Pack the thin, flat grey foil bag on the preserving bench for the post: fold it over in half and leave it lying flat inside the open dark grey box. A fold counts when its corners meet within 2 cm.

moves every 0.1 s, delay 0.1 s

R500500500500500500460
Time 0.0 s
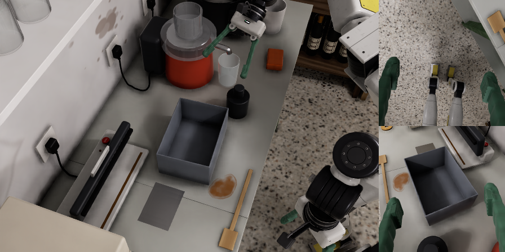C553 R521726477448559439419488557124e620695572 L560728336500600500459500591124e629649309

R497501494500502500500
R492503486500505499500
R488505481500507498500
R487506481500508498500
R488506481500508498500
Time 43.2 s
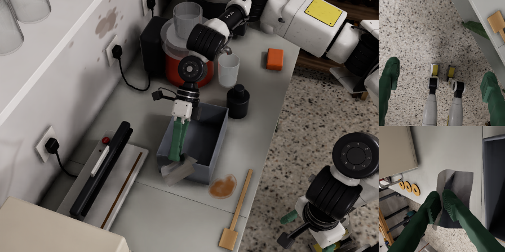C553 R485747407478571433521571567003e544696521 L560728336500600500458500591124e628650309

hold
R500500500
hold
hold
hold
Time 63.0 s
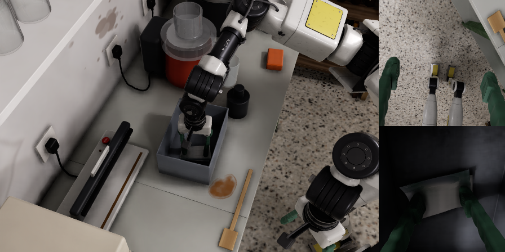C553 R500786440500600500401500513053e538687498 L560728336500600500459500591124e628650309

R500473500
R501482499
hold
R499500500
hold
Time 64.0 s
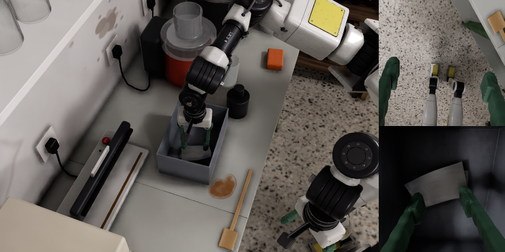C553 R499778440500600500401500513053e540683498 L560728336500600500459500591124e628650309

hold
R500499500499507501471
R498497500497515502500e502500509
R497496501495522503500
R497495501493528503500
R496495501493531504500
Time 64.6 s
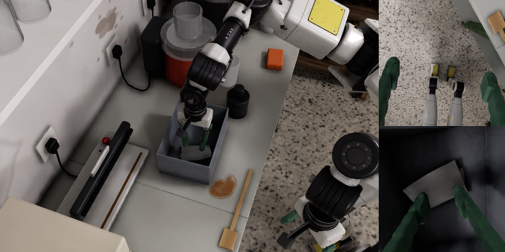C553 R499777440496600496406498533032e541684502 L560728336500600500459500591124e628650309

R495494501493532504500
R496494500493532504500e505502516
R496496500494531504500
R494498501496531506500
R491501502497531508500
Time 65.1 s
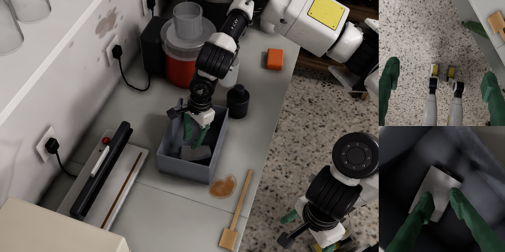C553 R496774440484598489442499581024e543686511 L560728336500600500459500591124e628650309

R490504501498531508500
R490504501498531508500e496496485
R491504501499531509500e497487478
R491503501499530509500e496488473
R493502501499525507500e495495476
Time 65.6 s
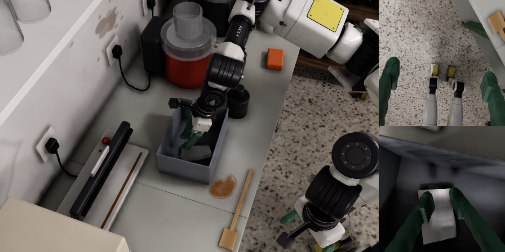C553 R491775441465594501498499600024e541685506 L560728336500600500458500591124e628650309

R495502501499518505500e497495482
R497502501500509503500e499494488
hold
hold
R501500500500500500500
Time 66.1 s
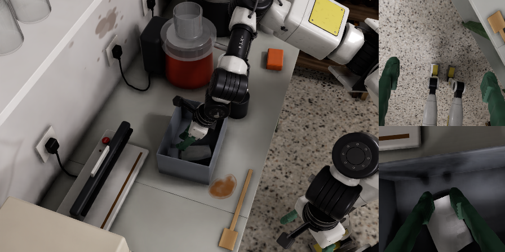C553 R489776442459591511526501596024e540682498 L560728336500600500459500591124e628650309

R500500500
hold
R499503500
R498508500501500499500
R496512500502500499500
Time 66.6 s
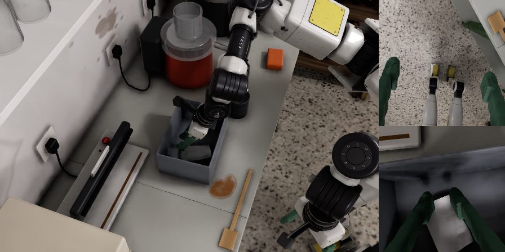C553 R489777442459591511526501596024e540682498 L560728336500600500459500591124e628650309

R495515500502500499500
R496515500
R498513500
R499511500
R500509500
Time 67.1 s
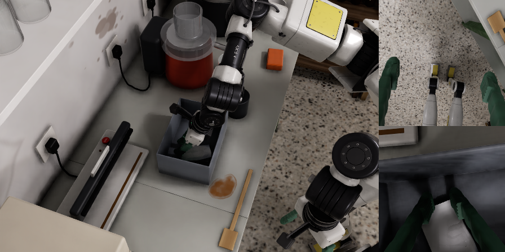C553 R487784442460591513527498596024e538686495 L560728336500600500459500591124e628650309

R500507500
R500505500
hold
R500506500
R500506500501500499500
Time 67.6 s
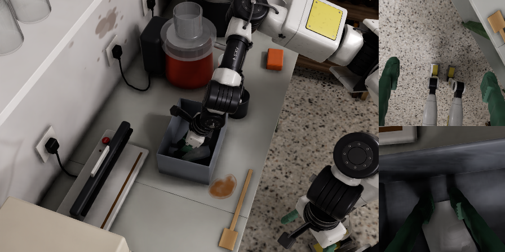C553 R487786442460591513527498596024e537688495 L561728336500600500458500591124e628650309

hold
hold
hold
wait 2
R500502501
R500497501
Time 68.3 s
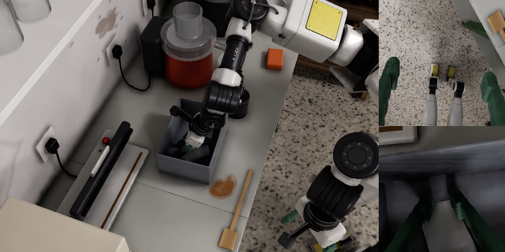C553 R487786442460591513527498596024e537688494 L561728336500600500459500591124e628650309

R499492502501504500500
R499488502501508500500e502488487
R499490502501512500500e502486481
R498493502501516500500e501489477
R497496503501517500500e500493476
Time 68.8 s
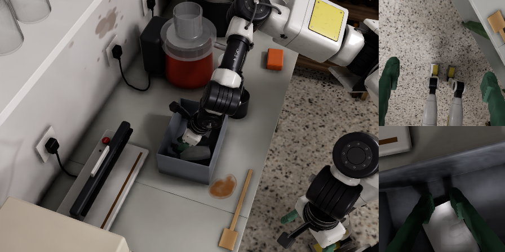C553 R486782443463591520540497591024e538684490 L561728336500600500458500591124e628650309

R496497503500517500500e501493478
R497497502500513500500e501495482
R499497501500509500500e501496486
R500499500500505500500
hold
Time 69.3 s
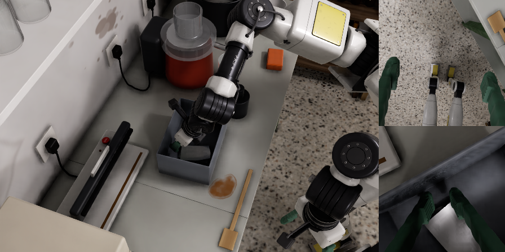C553 R485780444469591528562497579024e539680480 L560728336500600500458500591124e628650309

hold
hold
hold
R501504499500497500500
R501508499500494500500
R501509499500495500500
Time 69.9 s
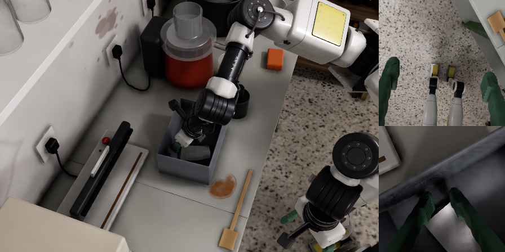C553 R485782444468591528559496580024e538681479 L560728336500600500459500591124e628650309

R501509500500497500500
R500507499
R499505499
R500503499500497500500
R501501499500494500500
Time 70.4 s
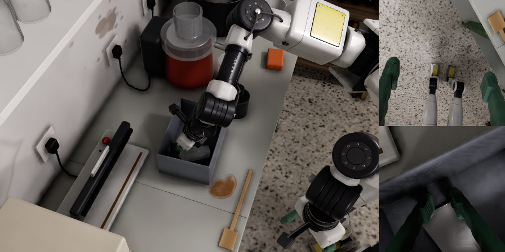C553 R485786443467591526556496583024e538683480 L560728336500600500459500591124e628650309

R501500499500493500500
R501500499500493500500
R501500499499493500500
R501500499499493500500
R500500500500496500500
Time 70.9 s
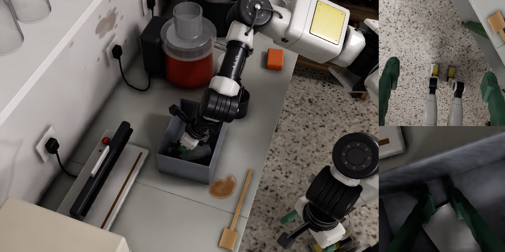C553 R486786443464591521544497590024e538682484 L560728336500600500458500591124e628650309

hold
R500502500
R500504500
R500505500
R500505500
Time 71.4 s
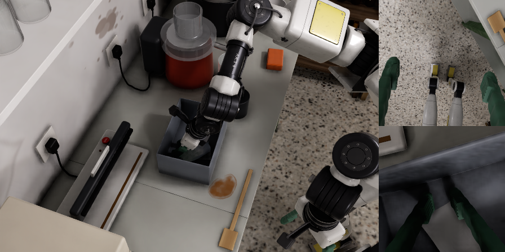C553 R486786443463591520542497591024e538682485 L560728336500600500459500591124e628650309

hold
hold
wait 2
R500500500e501497498
R500495500e503492500
R500489500e503492502
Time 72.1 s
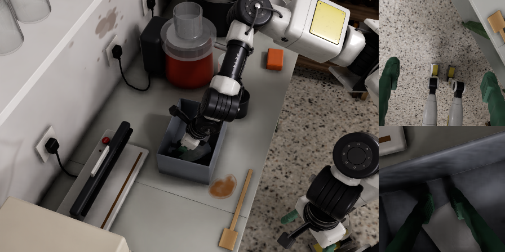C553 R486786443463591521542496591024e538682485 L561728336500600500459500591124e628650309

R501486500500499500500
R501490499500494500500
R501495498500490500500
R501499498500489500500
R501500499500489500500
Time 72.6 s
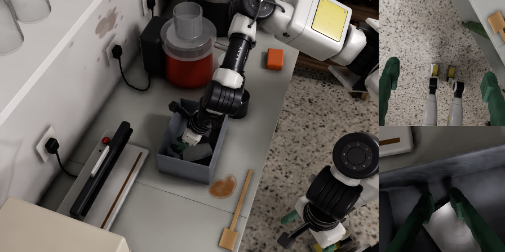C553 R486781442462591517534497594024e540679488 L560728336500600500459500591124e628650309

R501501500500493500500
R501503500
R500506500
R500509500
R500510500e496512502
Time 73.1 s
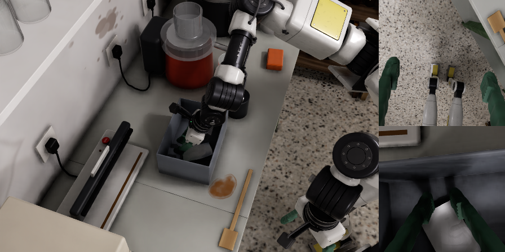C553 R486783442460591513524496597024e540679492 L560728336500600500459500591124e628650309

R500509500e495515503
R500507500e497509502
R500505500e499503500
R500505500
R500506500
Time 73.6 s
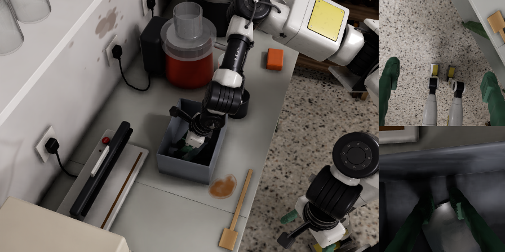C553 R486786442460591513524497597024e538684493 L561728336500600500459500591124e628650309

hold
hold
hold
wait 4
R500506501500500500500
hold
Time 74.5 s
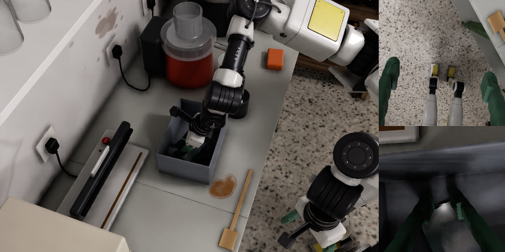C553 R486786442459590513524498597024e538684493 L561728336500600500459500591124e628650309

hold
hold
R500506500501500499512
hold
R500507501
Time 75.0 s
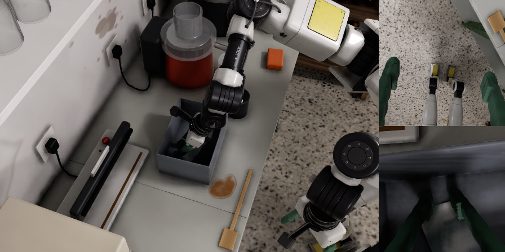C553 R486786442459590512525498597028e538684493 L561728336500600500459500591124e628650309

hold
hold
hold
hold
hold
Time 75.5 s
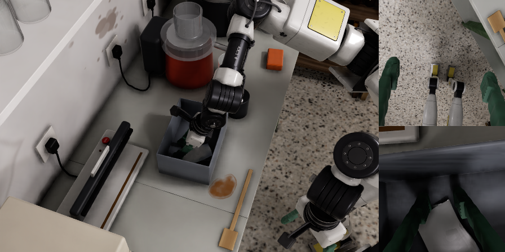C553 R486786442459590512525498597035e539684494 L561728336500600500459500591124e628650309

hold
R499499500501500499500
R499496501
R499491500
R501486500
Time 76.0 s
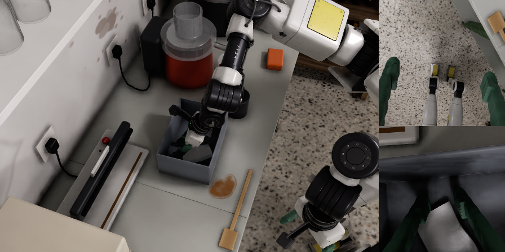C553 R486785442460591512524498597036e539684494 L560728336500600500459500591124e628650309

R501489500 L501500500
hold
hold
hold
hold
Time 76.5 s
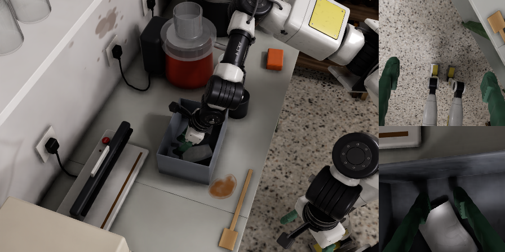C553 R486782442460591513524497597036e539682494 L560728336500600500459500591124e628650309

hold
hold
R500500500
hold
R500500500500500500478
R500499497501503500500
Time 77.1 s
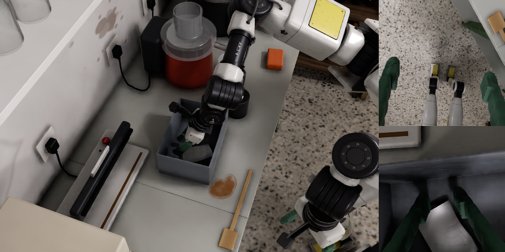C553 R486781442460591513524497597036e539682494 L560728336500600500459500591124e628650309

R500499494501506500500
R500499493500508500500
R500500495500508500500
R500502498
R500504500
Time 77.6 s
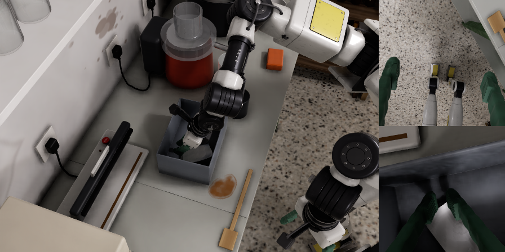C553 R486781439462591518535497593014e539682487 L560728336500600500459500591124e628650309

R500507501500501500500
R500510500
R500510500
R500509500
R500507500
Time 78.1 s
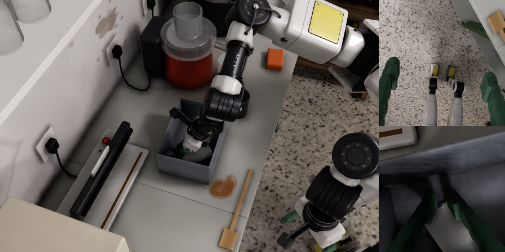C553 R486785439462591518537497593014e538684486 L560728336500600500459500591124e628650309

R500505500
R500505500
R500506500
hold
hold
hold
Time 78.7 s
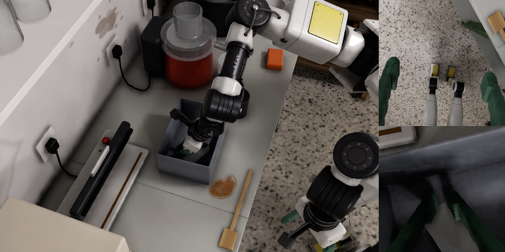C553 R486786439461590518537497593013e537685486 L561728336500600500459500591124e628650309

R500506501501499500512
hold
R500507500500500499500
R499508500
R499507500501500499500
hold
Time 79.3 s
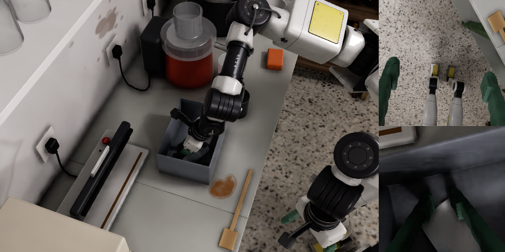C553 R486786439461590517536498593024e537685487 L561728336500600500459500591124e628650309

hold
hold
hold
hold
hold
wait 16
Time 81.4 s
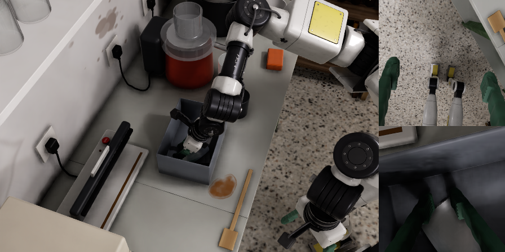C553 R486786439461590517536498593025e537685486 L561728336500600500459500591124e628650309

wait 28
R500507502501500499509
hold
hold
R500508501
hold
R499508500
hold
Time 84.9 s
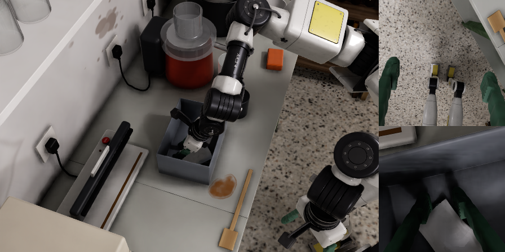C553 R486786439461590517536498593033e537685487 L561728336500600500459500591124e628650309

hold
hold
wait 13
R499501501501500499500
R500499501
R500493501
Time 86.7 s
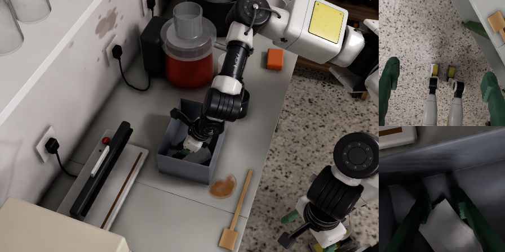C553 R486786439461591517536498593034e537685487 L560728336500600500459500591124e628650309

R501485501
R501481502
R501482502
R500486501
R500491501
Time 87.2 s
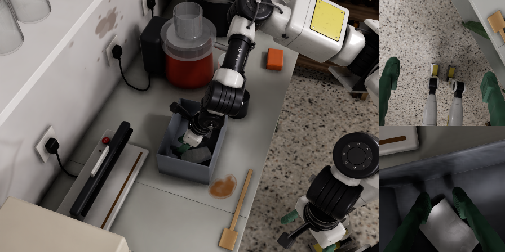C553 R487779440461591518536497593034e539681488 L561728336500600500458500591124e628650309

R500496501
hold
hold
hold
hold
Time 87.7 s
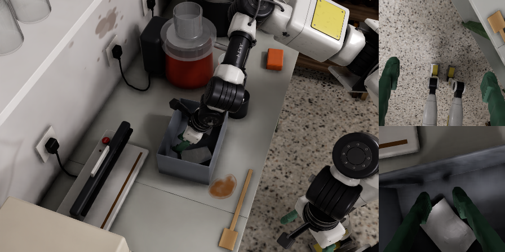C553 R487776440462591518536497593034e539680489 L560728336500600500459500591124e628650309

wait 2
R500500500500500500540
R500500500500500500540
R500500500500500500540
R500500500500500500540
R500500500500500500540
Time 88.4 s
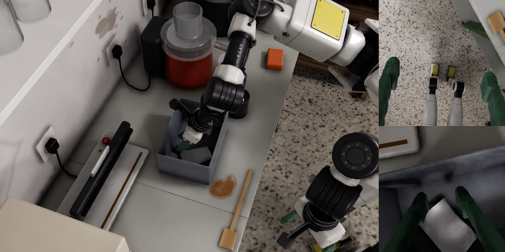C553 R487776440462591518536497593049e539680489 L560728336500600500459500591124e628650309

R500500500500500500528
hold
hold
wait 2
R500500499500497498478
R501500498500493495500
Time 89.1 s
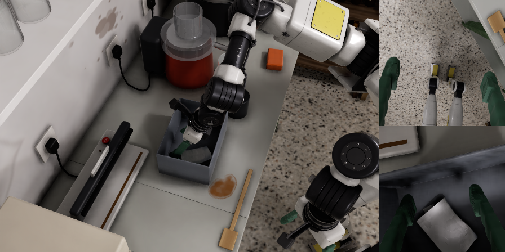C553 R487776440462591518536497593084e539680489 L560728336500600500459500591124e628650309

R502500497500490492500
R503500497500488490500
R504500497499487489500
R504499496499486489500e501498502
R504499496499486489500e501496497
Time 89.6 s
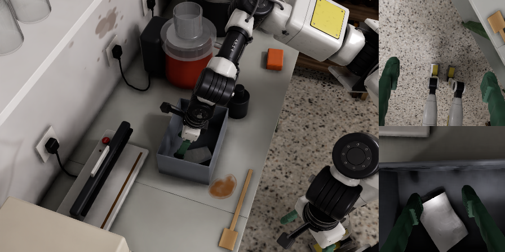C553 R488776439475596510514493599062e539681491 L560728336500600500458500591124e628650309

R503500496500487490500e500499495
R503501497500487490500
R504500497500486489500
R504499497500487489500
R504500497500487489500
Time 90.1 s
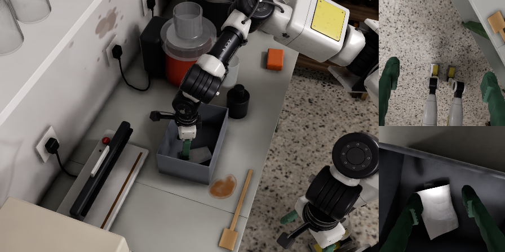C553 R490776437494600506486494599062e539680488 L560728336500600500459500591124e628650309

R504500497499486489500
R504500497499487489500e500497475
R503500498500490491500e501496474
R501499497500493495500
R501500499500496498500
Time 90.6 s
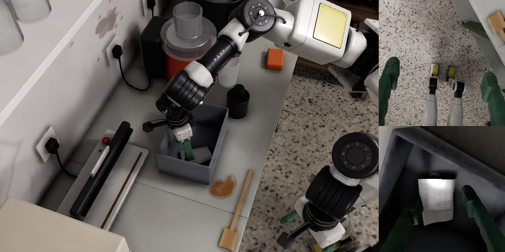C553 R492776435511599505463500593062e539680476 L560728336500600500459500591124e628650309

hold
hold
hold
R500500500500504499500
R501500501499508498500
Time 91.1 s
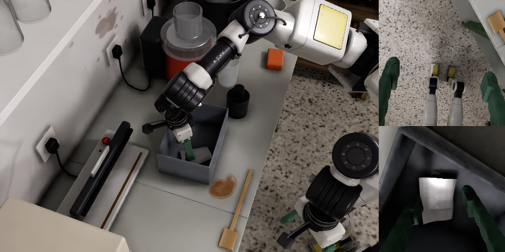C553 R492776435512599505462500592062e539680474 L560728336500600500459500591124e628650309

R502500502499513498500
R502500502499516498500
R502500502498517497500
R502500501498518497500e500499507
R502501502499518497500
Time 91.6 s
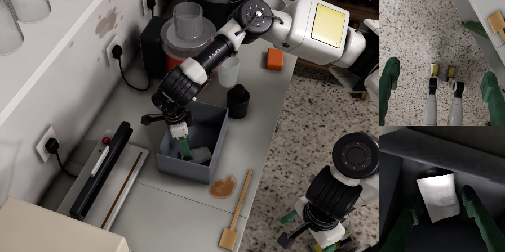C553 R493776436518598498489504599062e538682478 L560728336500600500458500591124e628650309

R502500501499517497500
R502500502498517497500
R502500502498517497500
R502500502498517497500e500503516
R502500502498518497500
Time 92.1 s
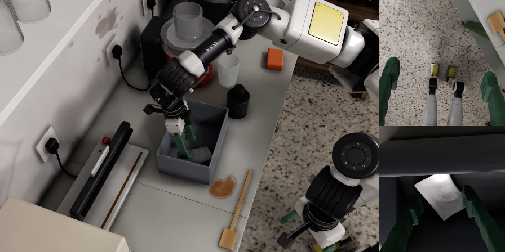C553 R494776437521597489523506597062e537684484 L560728336500600500459500591124e628650309

R502500502498518497500e502500518
R501500502499517497500
R501499502499517497500
R502500502498517497500
R502501502498517497500
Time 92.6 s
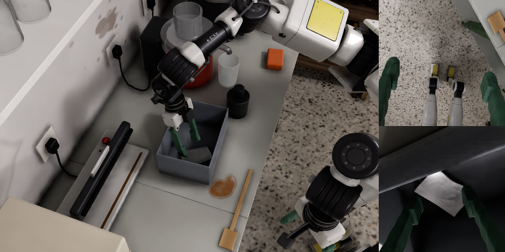C553 R495775438521596479554506584062e538685494 L560728336500600500459500591124e628650309

R501500502498518497500
R501500501498518498500
R502500501498517498500
R502500502498517497500
R501500502498517497500
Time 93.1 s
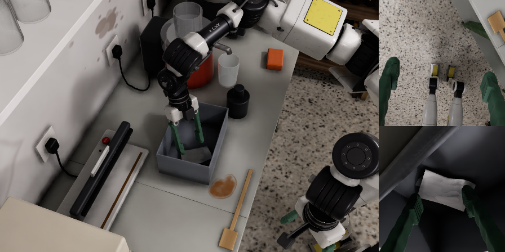C553 R496776439517594470580505560062e540691506 L560728336500600500459500591124e628650309

R501500502498517497500
R502500502498517497500
R501500502499517497500e506505518
R501499502499517497500
R501499501498514497500
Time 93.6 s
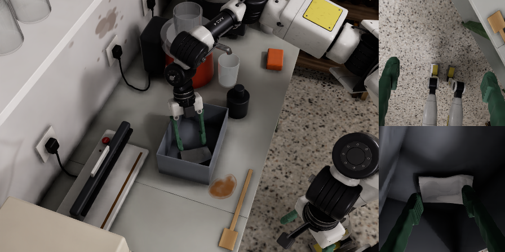C553 R497776440510592462595502530062e543695517 L560728336500600500459500591124e628650309

R500500501498510498500
R500500500
R500501500500501500500
hold
hold
